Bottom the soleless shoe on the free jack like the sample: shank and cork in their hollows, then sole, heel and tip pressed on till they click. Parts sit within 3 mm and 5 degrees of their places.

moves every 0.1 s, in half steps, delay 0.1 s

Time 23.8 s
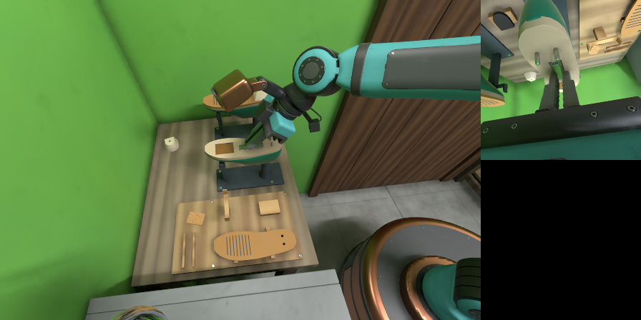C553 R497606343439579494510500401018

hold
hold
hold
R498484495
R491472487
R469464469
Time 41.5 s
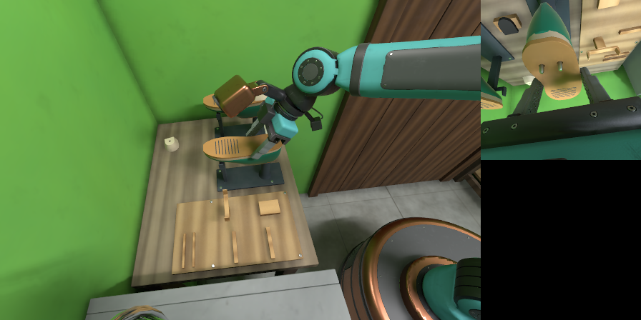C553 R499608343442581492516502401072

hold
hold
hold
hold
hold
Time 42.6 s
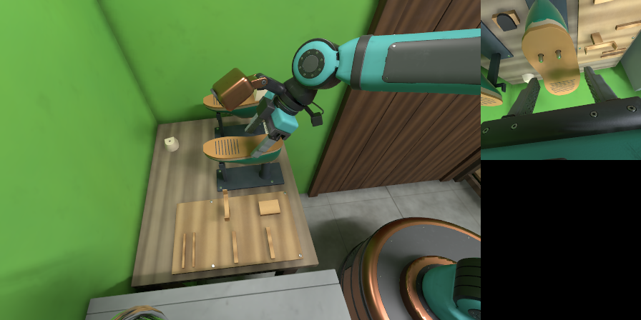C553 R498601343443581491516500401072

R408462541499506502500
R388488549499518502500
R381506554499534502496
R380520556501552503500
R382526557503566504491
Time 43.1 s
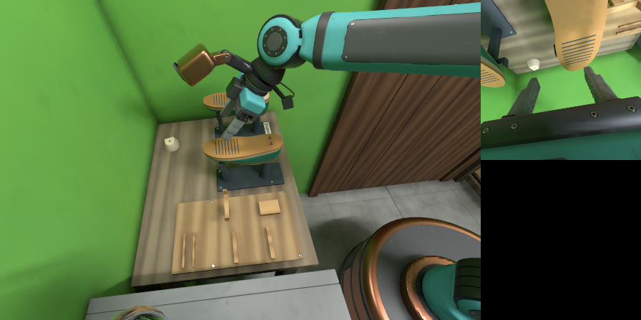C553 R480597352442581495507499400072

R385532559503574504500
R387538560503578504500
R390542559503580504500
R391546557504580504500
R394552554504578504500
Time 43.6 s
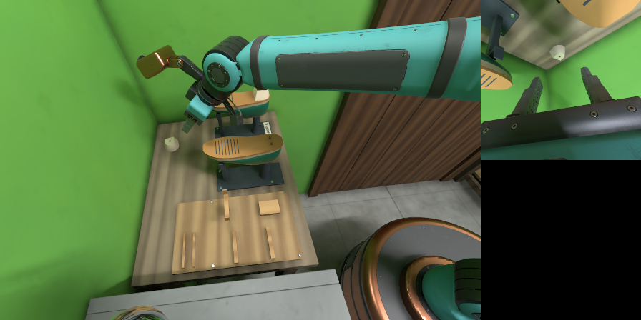C553 R454605366449581528452500412063

R399558554504578504500
R407568552504578504500
R416576547505574503500
R429584538504562502500
R445588529504546502500
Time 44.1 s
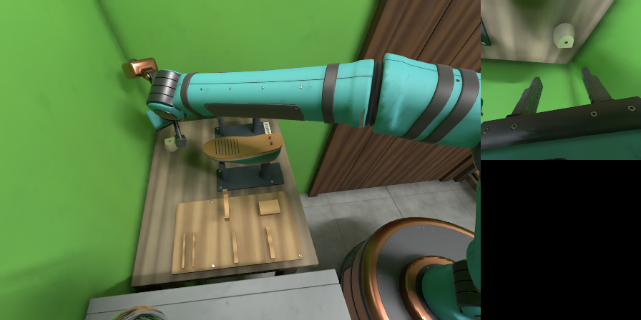C553 R434619378470580552413500450063

R467576517502528501500
R485558508503514499500
R496532503
hold
hold
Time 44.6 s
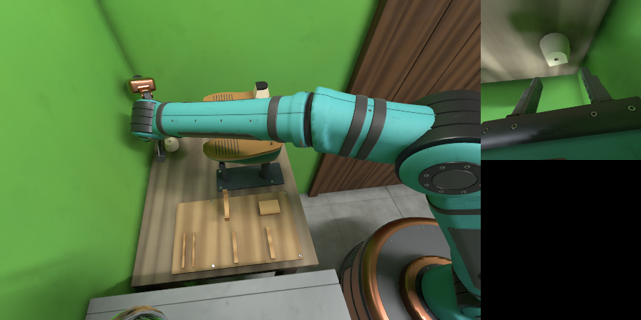C553 R428633381479579558406500465063

hold
hold
R503516499499500502500
R503536499
R503550499
R503548499
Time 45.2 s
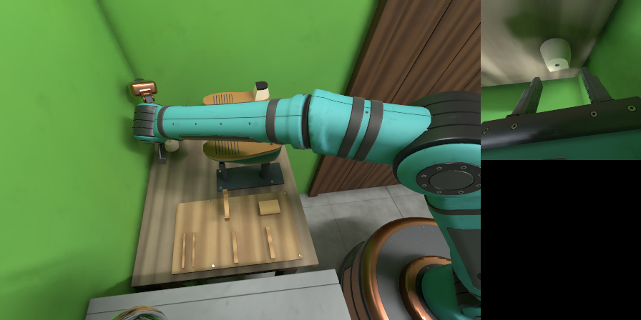C553 R428636381479579557406500465063

R503530499
hold
R503500499502500501500
R503496499502500501460
R501496498502500501460
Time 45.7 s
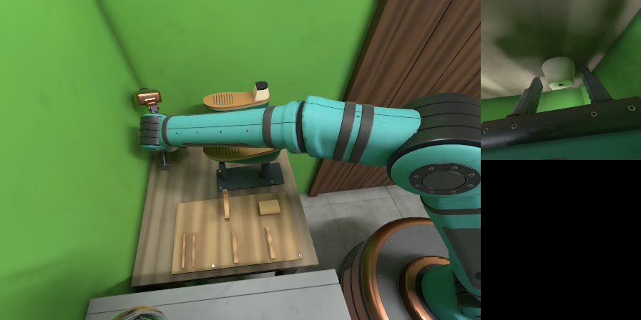C553 R428643381479579558406500465063

R501496498500500500460
R501496498500500500490
R501496498499500502490
R503496499499500502490
hold
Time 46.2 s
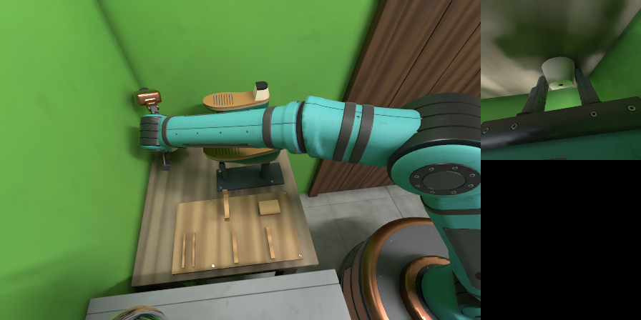C553 R428643381478579558406499465043

hold
hold
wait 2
R501478498
R504456497
R509424496500494500500
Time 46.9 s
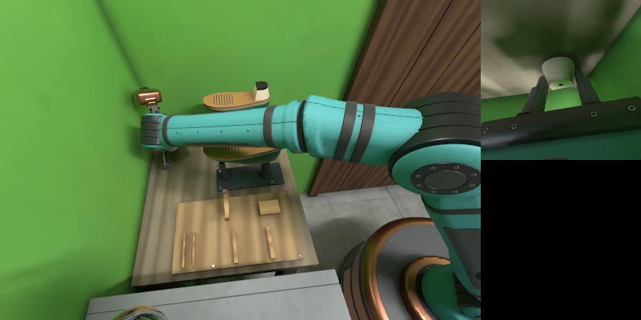C553 R428640381478579557406499465043

R518400491500488500500
R532384485500476500500
R547380479500466500500
R564386471500454500500
R578396465500448500500
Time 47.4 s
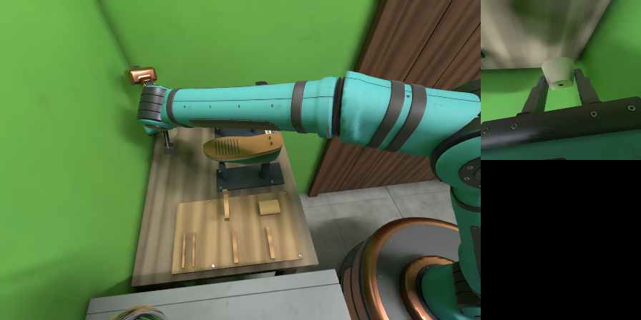C553 R434619378468579553414499449043

R592410459499444502500
R601422454499444502500
R609434452499444502500
R613444449500444500500
R617452449500442500500
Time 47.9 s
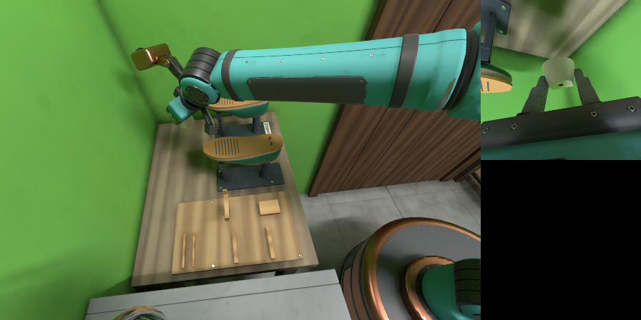C553 R452604370451579538438499422043

R620458448500442500500
R623464447500442500500
R625468446500442500500
R625472446498442499500
R628474446498442499500
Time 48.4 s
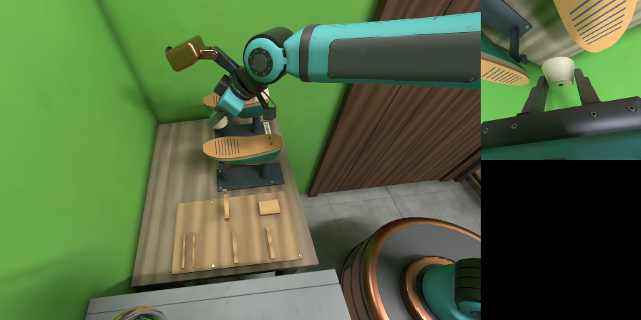C553 R480596358439578513479500402043

R628480446498448499500
R627486447498454499500
R618498452499466497500
R604510458499476497500
R572524471
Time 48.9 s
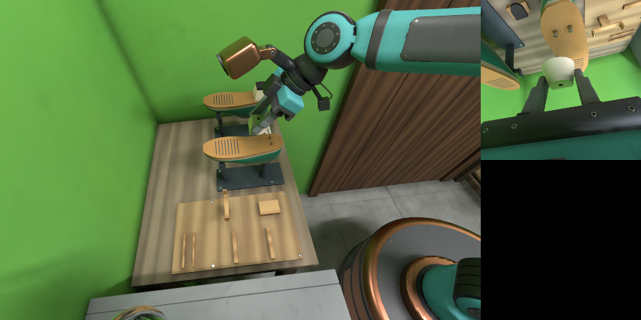C553 R505594347438578494509499400043

R542530483
R519524494
hold
R504502497
hold
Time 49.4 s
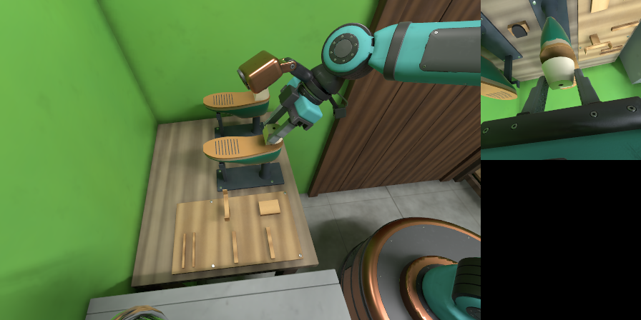C553 R510599345439579492511499401043

hold
R501502498500498500500
R499506497
R499510497
R501510498
R504510497
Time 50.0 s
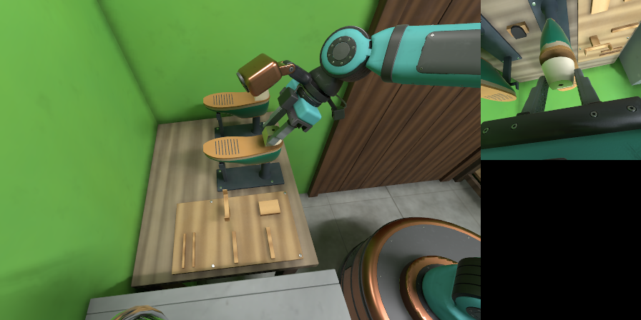C553 R509600345439579492512499401043

R504512497
R501516498
R499518497
R497520496501500498500
R495526497500500496500
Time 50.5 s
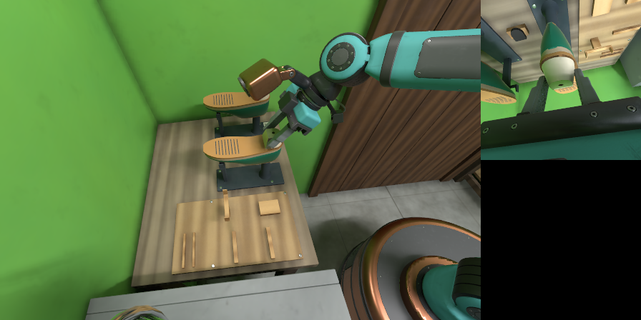C553 R510602345438578492512499401043

R493530496
R493534496
R493534496500500496500
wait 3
R497516496499498497500
R501500498498498499513
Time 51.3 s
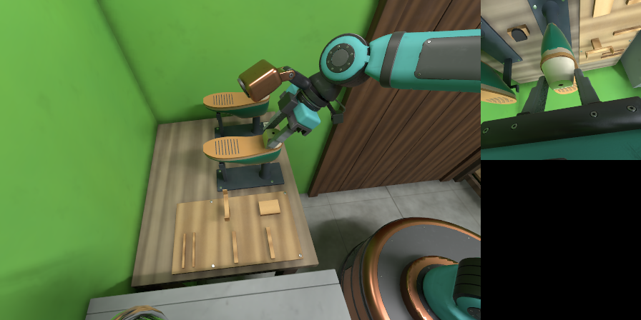C553 R510603345439579493512500401043

R502498496
R502496496
R505490498499500502500
R505490498
hold
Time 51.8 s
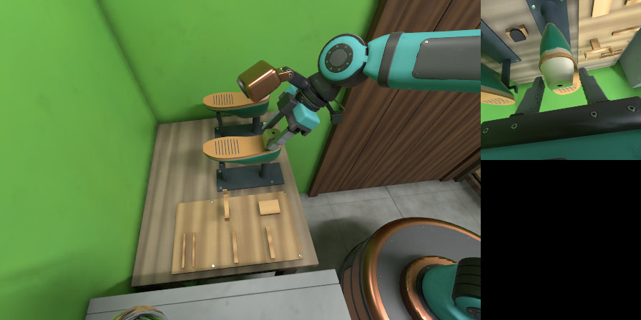C553 R509603345439579491513499401056

hold
hold
R503480499
R503462499
R500444504
R495438511
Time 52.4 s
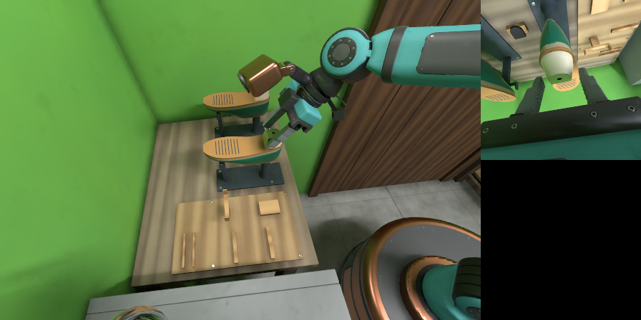C553 R510599345439579491513499401056

R479448537
R464466563501502503500
R451492585
R447518592500502504492
R454552582501502507500
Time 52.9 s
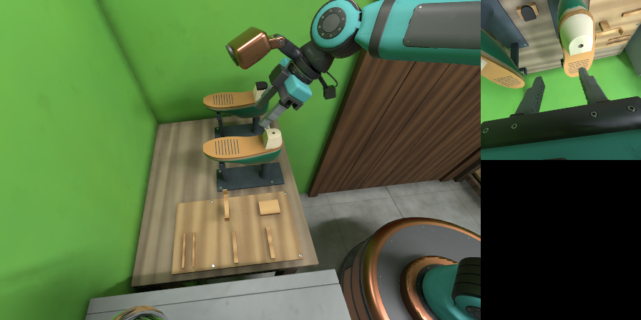C553 R502593358438578492512499401048

R465582565501502507500
R479606541501504507500
R488618523501504507500
R496620509
R499616502
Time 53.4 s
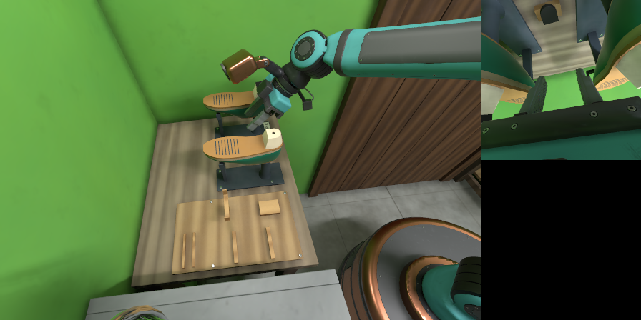C553 R497614367434575493510500400048

R501606498
R504592497
R504574497
R503554499
R501530498
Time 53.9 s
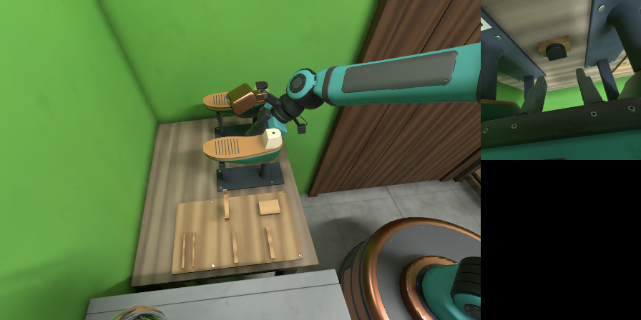C553 R497633367434574493510500400048

R503514499
hold
hold
hold
R501508498
R501520498
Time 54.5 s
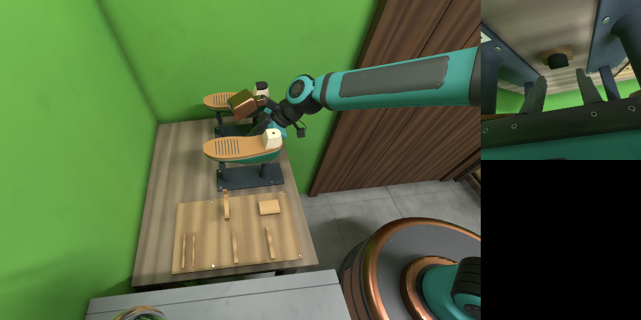C553 R497635368434575494510500400048

R501528498
R501526498
hold
R503506499
hold
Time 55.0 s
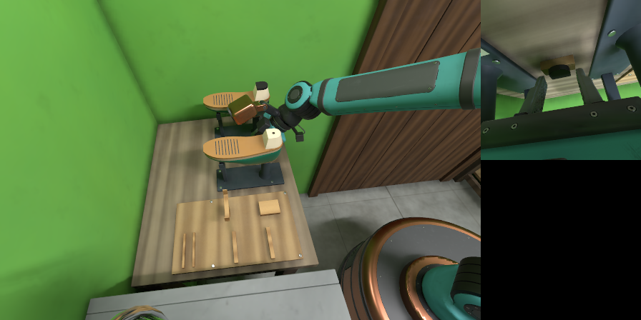C553 R497640367434575493510500400048

R503498499500500500460
R501496498500500500460
R502496496500500500461
hold
hold
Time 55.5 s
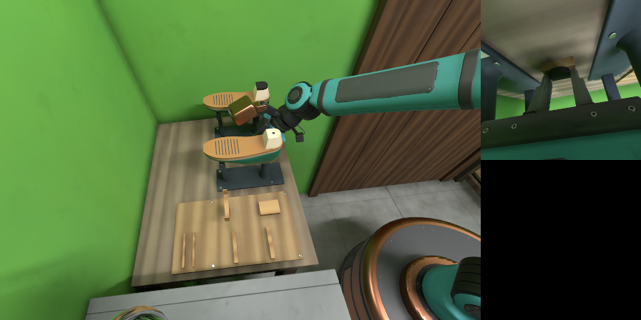C553 R497640367434575493510500400031

hold
R503480499
R503460499
R503426499
R501398498
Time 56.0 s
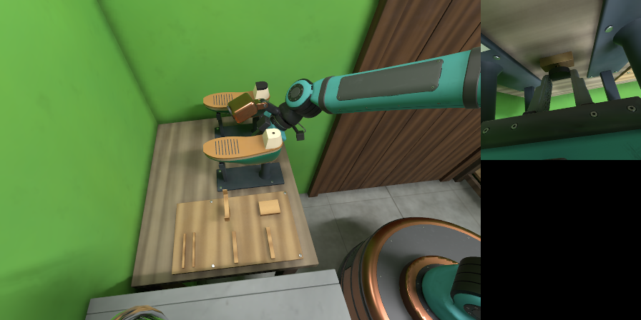C553 R497635367434575493510500400031

R501374498
R501362498
R501356498501498503500
R504358496500496500500
R514370480
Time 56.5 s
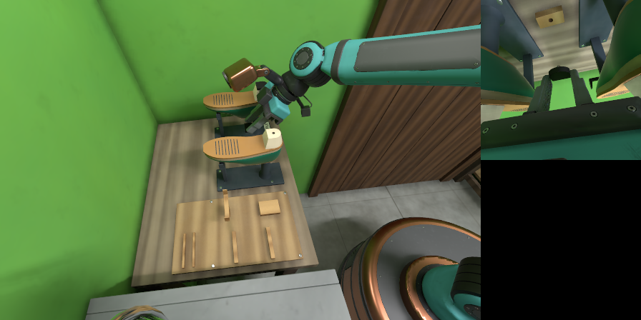C553 R497611367434575493510500401031

R528386458500498500500
R547412429
R562434408
R566460403
R560478412
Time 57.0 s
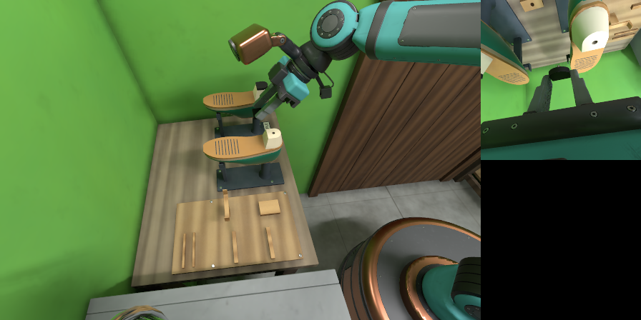C553 R504591356434575493511500401031

R543500437
R526516462
R513518484
hold
hold
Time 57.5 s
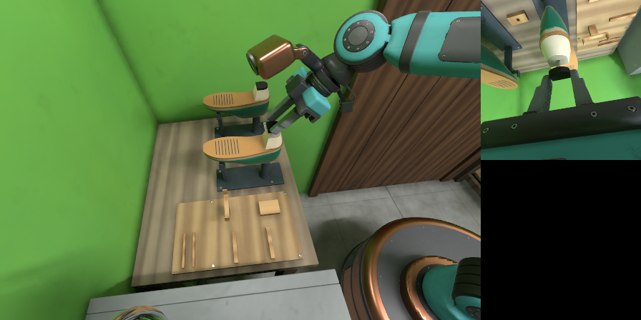C553 R511592345434575492511500401031

hold
R503502499
R501506498
R501510498
R501512498
R503512499
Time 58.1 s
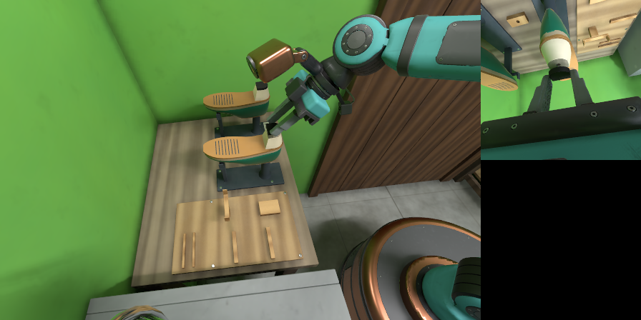C553 R511594345434575492511500401031

R503512499
R501516498
R499520497501500498500
R496522498500500496500
R495526497
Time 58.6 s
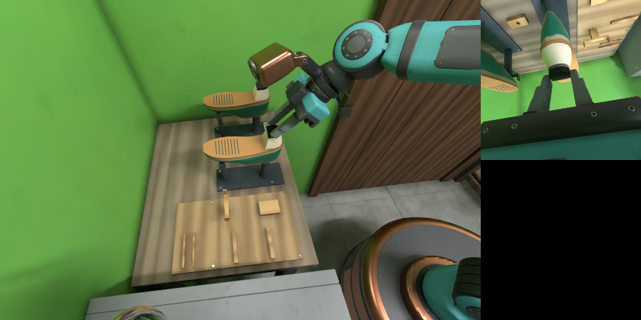C553 R511596345433574493511500401031

R495528497
R495522497
R495524497500500496500
hold
hold
hold
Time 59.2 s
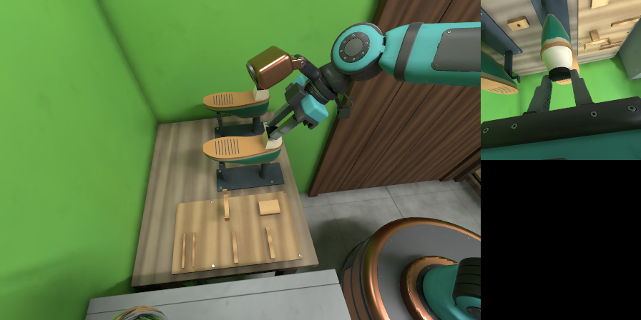C553 R511597345434575493511500401031

R498510499498500499500
R501498498499500502511
R501496498
hold
hold
R505492498
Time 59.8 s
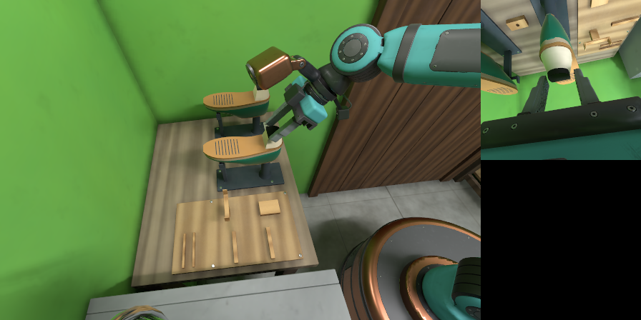C553 R511597345434575492511500401042

R512482499
R520468501
R534446504
R545428505
R552418504
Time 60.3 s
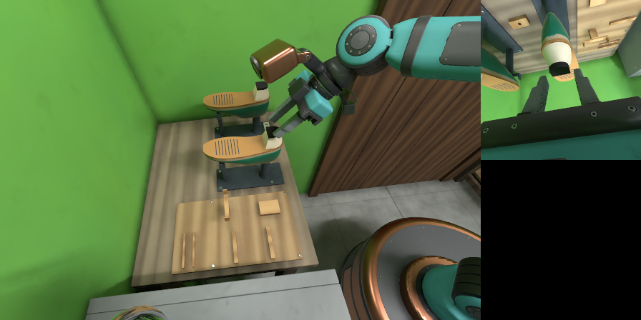C553 R514591346434575493511500401042

R552416504
R543430504
R530450502
R518470500
hold
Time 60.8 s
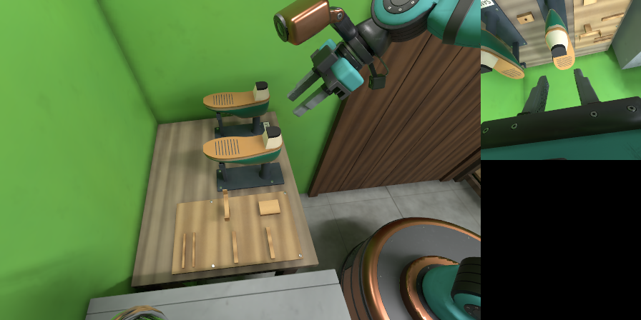C553 R523578347434575493511500401042

hold
hold
hold
hold
hold
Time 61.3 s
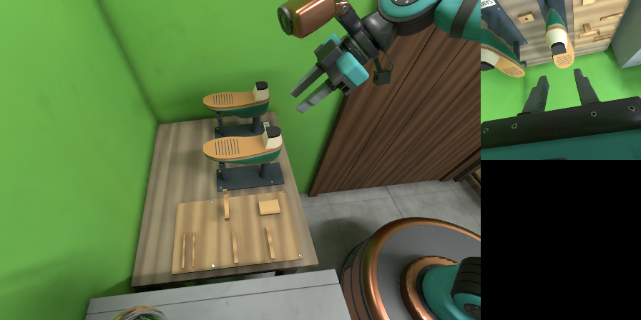C553 R524576347434575493511500401042

hold
hold
hold
hold
hold
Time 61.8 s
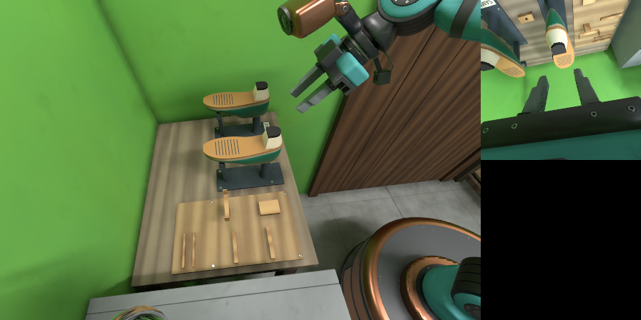C553 R524576347434575493511500401042

done
